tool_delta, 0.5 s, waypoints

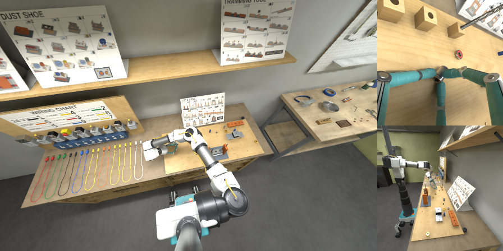R -118 1056 466, 53 64 55, 84 -38 -38, 13, tips 0 -14 198, 9 6 198, -12 8 198. Base. Camera 1085, 0 84 54, 100 0 0

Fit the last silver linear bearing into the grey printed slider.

R510505491504494500487t500509497i492495497m511490496 B500500500
